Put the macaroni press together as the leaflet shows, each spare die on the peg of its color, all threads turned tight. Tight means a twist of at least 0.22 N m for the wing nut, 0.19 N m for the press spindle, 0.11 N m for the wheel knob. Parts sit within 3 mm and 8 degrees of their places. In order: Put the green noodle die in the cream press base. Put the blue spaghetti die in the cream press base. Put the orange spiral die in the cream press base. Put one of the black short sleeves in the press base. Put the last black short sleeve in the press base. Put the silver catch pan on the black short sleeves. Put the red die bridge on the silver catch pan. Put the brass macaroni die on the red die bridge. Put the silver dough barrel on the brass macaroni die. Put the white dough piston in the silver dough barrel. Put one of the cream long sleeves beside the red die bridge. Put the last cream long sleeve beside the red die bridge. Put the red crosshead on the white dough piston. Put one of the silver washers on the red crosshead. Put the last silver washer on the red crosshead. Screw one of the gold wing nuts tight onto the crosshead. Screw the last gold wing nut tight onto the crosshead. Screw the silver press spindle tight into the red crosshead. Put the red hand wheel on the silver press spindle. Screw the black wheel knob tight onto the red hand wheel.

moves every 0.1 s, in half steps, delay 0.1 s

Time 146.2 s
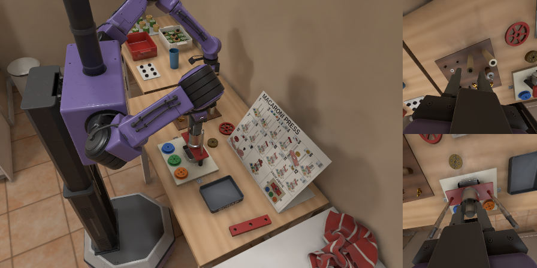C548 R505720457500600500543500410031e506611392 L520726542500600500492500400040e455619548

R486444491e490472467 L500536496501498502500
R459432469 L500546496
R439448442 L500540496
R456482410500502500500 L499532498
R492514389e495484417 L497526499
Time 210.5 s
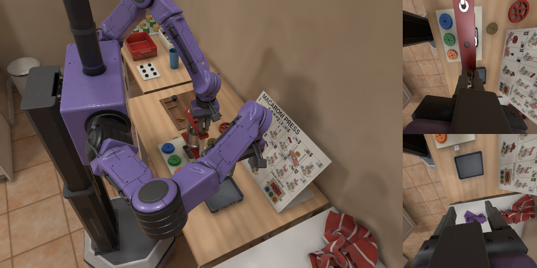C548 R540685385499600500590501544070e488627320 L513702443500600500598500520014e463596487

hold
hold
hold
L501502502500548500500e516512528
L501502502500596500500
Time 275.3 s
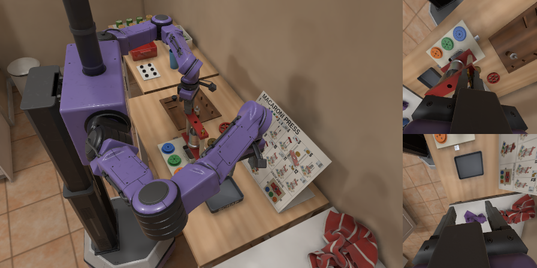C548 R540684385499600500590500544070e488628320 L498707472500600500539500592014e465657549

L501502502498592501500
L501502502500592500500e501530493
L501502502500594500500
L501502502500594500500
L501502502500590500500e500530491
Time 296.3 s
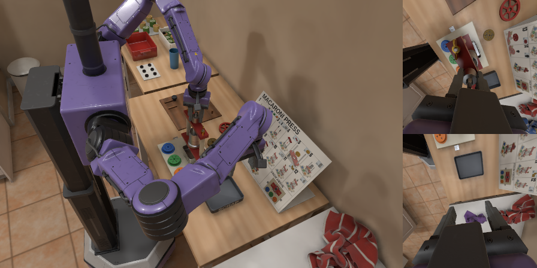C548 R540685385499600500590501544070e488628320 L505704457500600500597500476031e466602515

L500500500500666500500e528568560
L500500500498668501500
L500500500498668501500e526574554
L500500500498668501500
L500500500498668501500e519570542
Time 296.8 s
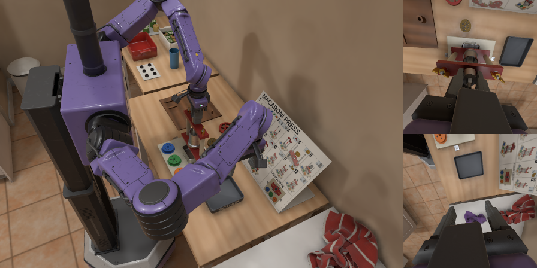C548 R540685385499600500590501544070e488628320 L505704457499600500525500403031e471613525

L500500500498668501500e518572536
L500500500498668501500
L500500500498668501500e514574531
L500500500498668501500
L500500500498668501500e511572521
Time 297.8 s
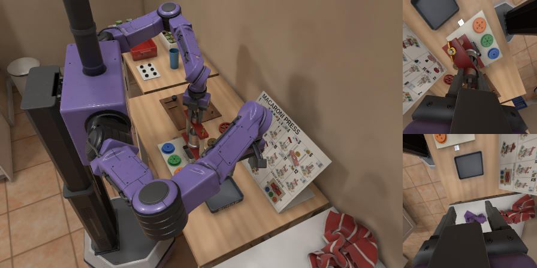C548 R540685385499600500590501544070e488628320 L505705457500600500409500540031e476639536

L500500500500668500500
L500500500500668500500e502564504
L500500500500668500500
L500500500500668500500e501564497
L500500500500668500500e497566499
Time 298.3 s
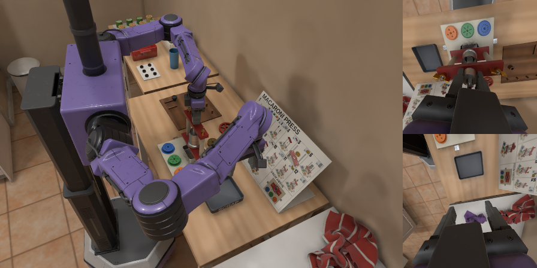C548 R540685385499600500590501544070e488628320 L505705457500600500485500599031e477651537

L500500500500670500500
L500500500500670500500e496564493
L500500500500670500500
L500500500500668500500e495574482
L500500500500668500500e493578479
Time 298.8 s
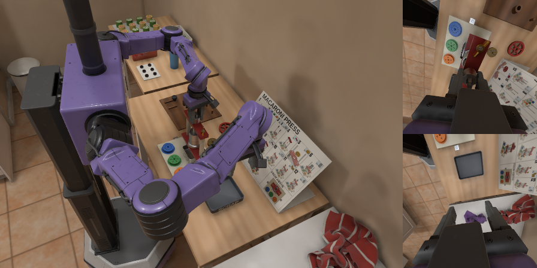C548 R540685385499600500590501544070e488628320 L505705457500600500588500547031e476663536

L500500500500660500500
L500500500500620500500
hold
hold
hold
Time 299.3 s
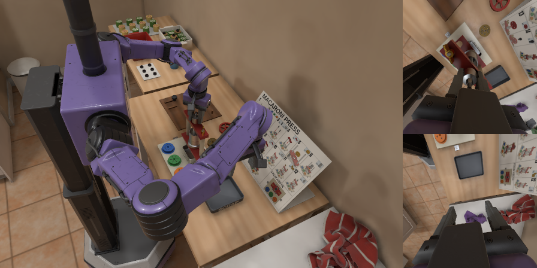C548 R540685385499600500590501544070e488628320 L505705457500600500590500457031e475674532

hold
hold
L500500500500454500510e501486506
L500500500500406500509
L500500500500362500500e505452518
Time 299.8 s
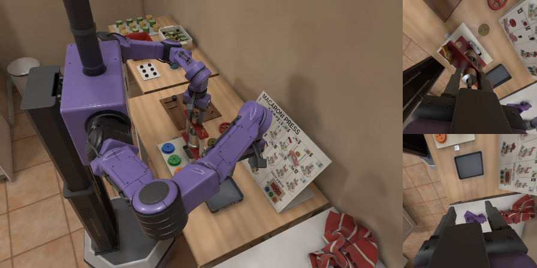C548 R540685385499600500590501544070e488628320 L505705457500600500590500456041e475674532

L500500500500344500500
L498498501500340500500e506442515
L498498501500338500500
L500498500500338500500e504442512
L500500500500338500500
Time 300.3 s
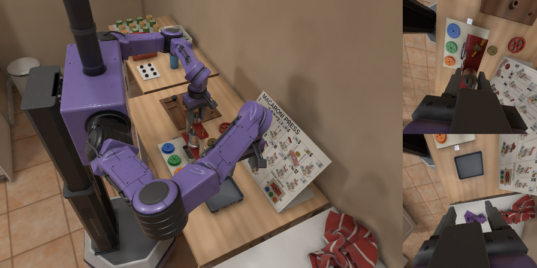C548 R540685385499600500590501544070e488628320 L505705457500600500581500558040e476664535

L500500500500338500500e500446509
L500500500500338500500
L500498500500338500500e499444503
L500500500500338500500
L501498502500338500500e500444496
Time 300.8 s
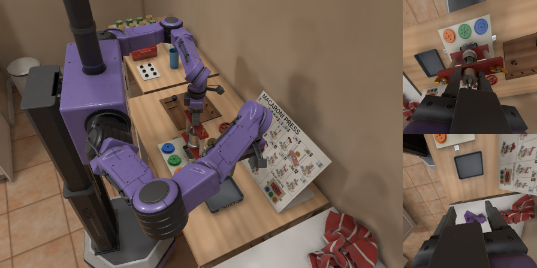C548 R540685385499600500590501544070e488627320 L505705457500600500487500599040e477652536

L500498500500338500500
L500498500500338500500e497446495
L500498500500338500500
L500500500500338500500e495444491
L500500500500338500500
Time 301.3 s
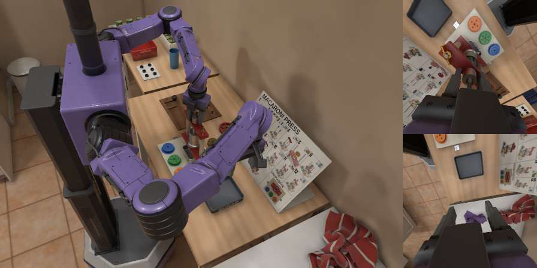C548 R540685385499600500590501544070e488628320 L505705457500600500411500546040e477641536

L500500500500338500500e493440486
L500500500501338502500
L500498500501338502500e491442482
L500498500500338500500
L498498501500338500500e487442480
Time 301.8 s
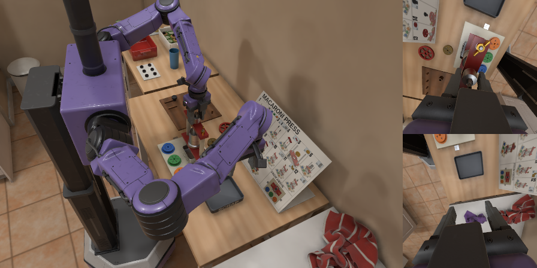C548 R540685385499600500590501544070e488628320 L505705457499600500424500435040e475629533

L498500501500338500500
L500500500500338500500e485440472
L500500500500338500500
L500498500500338500500e481438463
L500498500500338500500
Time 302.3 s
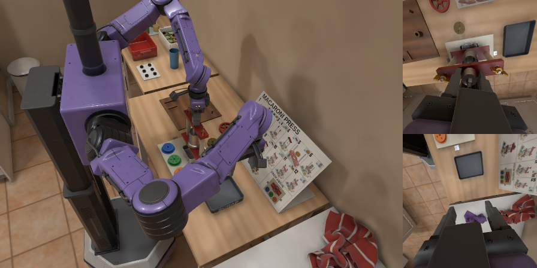C548 R540685385499600500590501544070e488628320 L505705457499600500521500402040e473617527

L500498500500338500500e476438454
L501500502500338500500
L498500501500340500500e461420416
L498500501500348500500e448406381
L501498502500386500500e451422392
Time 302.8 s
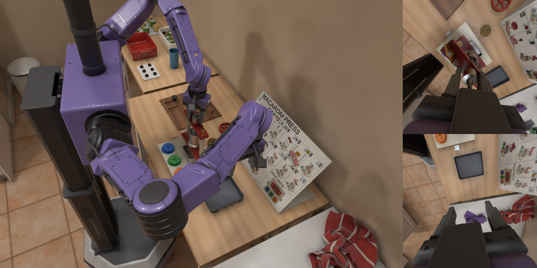C548 R540685385499600500590501544070e488628320 L505705457499600499596501472040e468604517

hold
hold
L503500501500492500500
hold
hold
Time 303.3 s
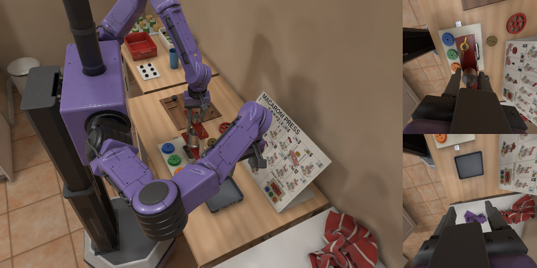C548 R540685385499600500590501544070e488628320 L505705458500600499599500511040e462594504

hold
hold
hold
L499500503500548500481e502502508
L499500503500594500500
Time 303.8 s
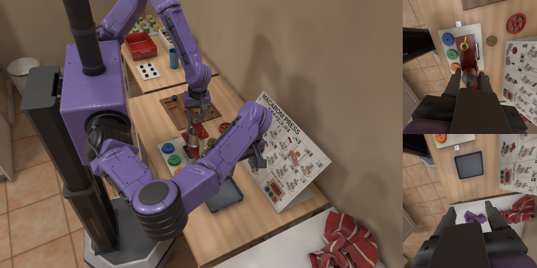C548 R540685385499600500590501544070e488628320 L505705457500600500599500511040e462594503

L498500501499636498500
L500500500499652498500e529544570
L500500500498658501500
L500500500498658501500e534562575
L500500500498658501500
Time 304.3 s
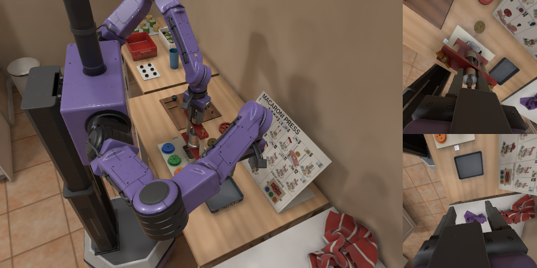C548 R541685385499600500590501544070e488628320 L505705457499600500572500431031e466600512

L500500500498658501500e529566566
L500500500498658501500
L500500500498658501500e524570555
L500500500498660501500
L500500500498660501500e521572545
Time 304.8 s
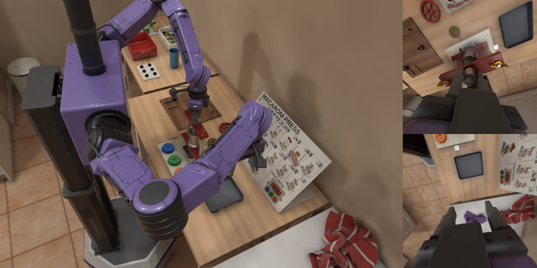C548 R540685385499600500590501544070e488628320 L505705457500600500486500401031e471611523

L500500500498660501500
L500500500498658501500e517568536
L500500500498658501500
L500500500498658501500e512568528
L500500500498660501500
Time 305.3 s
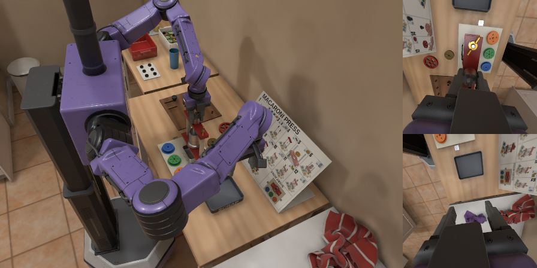C548 R540685385499600500590501544070e488628320 L505705458500600500404500474031e474624531

L500500500500660500500e509566522
L500500500500660500500
L500500500500658500500e506564517
L500500500500658500500
L500500500500658500500e506564508
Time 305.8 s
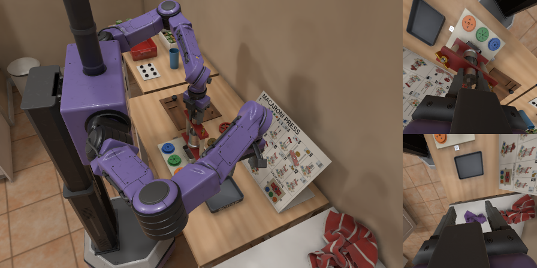C548 R540685385499600500590501544070e488628320 L505705457501600500430500571031e476636535

L500500500500660500500
L500500500500660500500e502560508
L500500500500660500500e501560506
L500500500500660500500
L498500501500660500500e499560503
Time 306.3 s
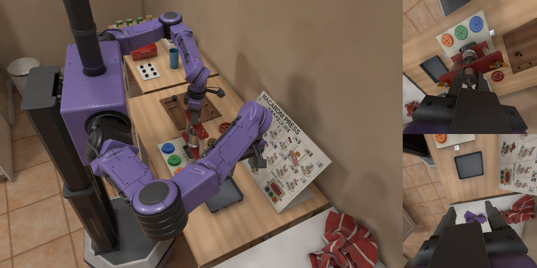C548 R540685385499600500590501544070e488628320 L505705457500600500527500596031e477647537

L498500501500660500500
L498500501500660500500e498564496
L498500501500658500500e496574493
L500500500500658500500
L500500500500650500500
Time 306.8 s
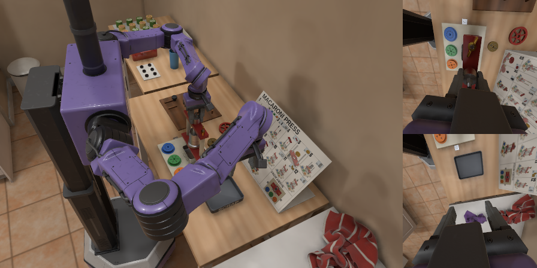C548 R541685385499600500590501544070e488628320 L505706457500600500597500523031e477659536

L500500500500612500500e497544490
L500500500500568500500
hold
hold
hold
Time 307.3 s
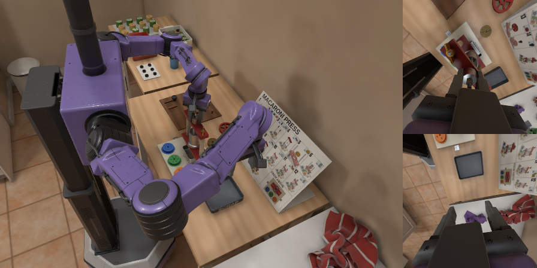C548 R540685385499600500590501544070e488628320 L505706457500600500594500465031e476667535

hold
L501500502500452500510
L501500502500404500509e501466511
L500500500500362500500
L498500501500346500500e503446510
L497500499500342500500
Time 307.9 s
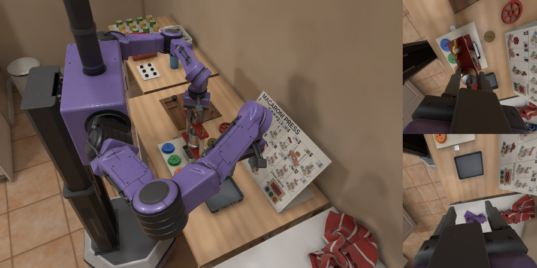C548 R540685385499600500590501544070e488628320 L505706458500600500600500499040e476664535

L498500501500340500500e500446509
L500500500500340500500
L501498502500340500500e499444503
L500498500500340500500
L500498500500340500500e499444498
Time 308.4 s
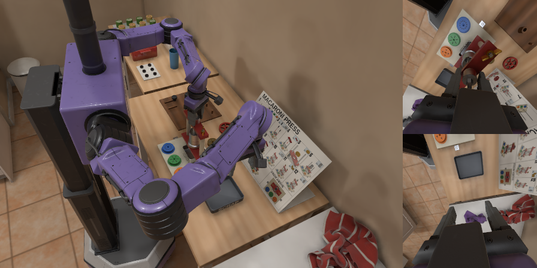C548 R540685385499600500590501544070e488627320 L505706457500600500550500587040e477652537

L500500500500340500500
L500500500500338500500e497446495
L500498500500338500500
L500498500500338500500e495442491
L500500500500340500500
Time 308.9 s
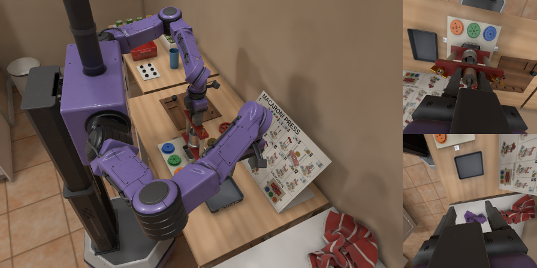C548 R540685385499600500590501544070e488628320 L505706457500600500448500586040e476641536

L500500500500340500500e494444485
L500500500501340502500
L500500500501340502500e493444481
L500498500500340500500
L500500500500340500500e490442476
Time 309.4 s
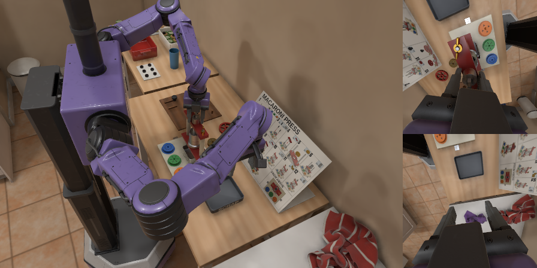C548 R540685385499600500590501544070e488628320 L505706457500600501400500496040e475629533

L498498501500340500500
L498500501500340500500e485440472
L500498500500340500500
L500500500500340500500e482440464
L500498500500338500500
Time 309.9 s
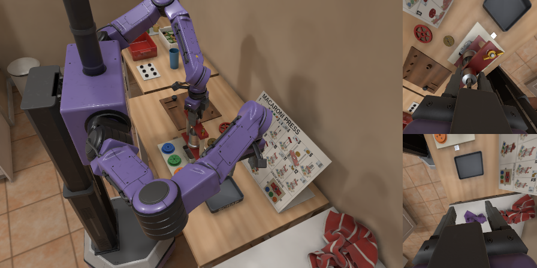C548 R540685385499600500590501544070e488628320 L505706457500600500455500411040e473618527

L500500500500338500500e479438455
L501498502500338500500
L501500502500348500500e475444448
L501500502500388500500
L500500500500434500500
